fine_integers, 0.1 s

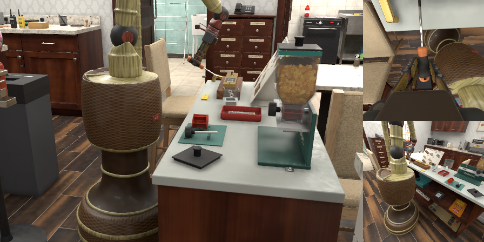R 228 375 888, -43 -14 -89, 30 -95 0, 32. Base. Camera 1109 -1416 1241, -45 83 -33, 88 48 0
22820,37527,88806,29518,4495,-7025,3172,0,0,0

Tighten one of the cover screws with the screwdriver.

23661,37952,87799,29190,4517,-8117,0,7,2,1
